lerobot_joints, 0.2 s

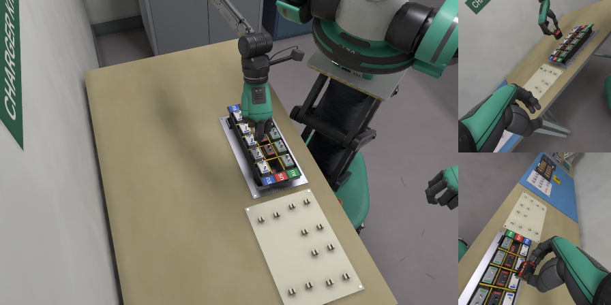R joints 123 49 -108 119 94 -61 26, 442 -84 974, -15 -14 -98, 71 67 -21, 24, tips 15 26 125, 23 65 126, 6 64 125, -10 43 55, -22 42 50. L joints 59 107 -48 115 130 -60 -48, 402 371 1004, 3 -3 -100, -62 78 -5, 13, tips 15 -33 124, 24 -61 126, 6 -61 125, -10 -41 66, -22 -39 60. Torso joints 221. Base. Camera 1029 246 1751, -48 -35 -80, -60 80 0
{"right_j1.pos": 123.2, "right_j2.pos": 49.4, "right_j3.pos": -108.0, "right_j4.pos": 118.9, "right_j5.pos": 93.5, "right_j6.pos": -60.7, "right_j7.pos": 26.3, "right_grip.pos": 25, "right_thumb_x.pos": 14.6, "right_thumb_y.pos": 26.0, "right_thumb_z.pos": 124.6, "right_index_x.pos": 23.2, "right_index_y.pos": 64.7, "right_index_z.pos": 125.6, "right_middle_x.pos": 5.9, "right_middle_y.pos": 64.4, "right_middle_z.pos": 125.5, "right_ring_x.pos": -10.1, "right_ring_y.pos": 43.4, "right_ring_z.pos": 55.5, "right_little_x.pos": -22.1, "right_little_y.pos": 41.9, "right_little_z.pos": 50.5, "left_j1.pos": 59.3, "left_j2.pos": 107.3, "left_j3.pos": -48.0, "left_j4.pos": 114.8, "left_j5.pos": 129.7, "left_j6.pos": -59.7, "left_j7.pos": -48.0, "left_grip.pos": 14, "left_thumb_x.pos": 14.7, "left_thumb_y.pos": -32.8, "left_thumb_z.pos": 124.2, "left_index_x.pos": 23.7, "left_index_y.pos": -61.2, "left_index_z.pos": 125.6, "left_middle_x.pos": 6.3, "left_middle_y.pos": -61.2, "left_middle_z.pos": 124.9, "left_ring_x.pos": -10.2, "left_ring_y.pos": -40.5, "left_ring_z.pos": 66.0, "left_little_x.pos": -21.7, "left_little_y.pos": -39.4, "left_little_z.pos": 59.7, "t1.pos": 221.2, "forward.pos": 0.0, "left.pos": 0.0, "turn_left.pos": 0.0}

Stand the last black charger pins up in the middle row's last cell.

{"right_j1.pos": 119.7, "right_j2.pos": 40.5, "right_j3.pos": -105.9, "right_j4.pos": 113.3, "right_j5.pos": 93.8, "right_j6.pos": -58.8, "right_j7.pos": 25.4, "right_grip.pos": 9, "right_thumb_x.pos": 15.2, "right_thumb_y.pos": 38.7, "right_thumb_z.pos": 121.5, "right_index_x.pos": 22.6, "right_index_y.pos": 59.4, "right_index_z.pos": 124.3, "right_middle_x.pos": 5.7, "right_middle_y.pos": 56.8, "right_middle_z.pos": 122.6, "right_ring_x.pos": -10.4, "right_ring_y.pos": 42.8, "right_ring_z.pos": 55.7, "right_little_x.pos": -21.5, "right_little_y.pos": 41.5, "right_little_z.pos": 50.7, "left_j1.pos": 59.3, "left_j2.pos": 107.3, "left_j3.pos": -48.0, "left_j4.pos": 114.9, "left_j5.pos": 129.7, "left_j6.pos": -59.7, "left_j7.pos": -47.9, "left_grip.pos": 14, "left_thumb_x.pos": 14.6, "left_thumb_y.pos": -32.8, "left_thumb_z.pos": 124.2, "left_index_x.pos": 23.6, "left_index_y.pos": -61.2, "left_index_z.pos": 125.6, "left_middle_x.pos": 6.3, "left_middle_y.pos": -61.3, "left_middle_z.pos": 124.9, "left_ring_x.pos": -10.3, "left_ring_y.pos": -40.6, "left_ring_z.pos": 65.5, "left_little_x.pos": -21.5, "left_little_y.pos": -39.4, "left_little_z.pos": 59.7, "t1.pos": 221.2, "forward.pos": 0.1, "left.pos": 0.1, "turn_left.pos": 0.0}
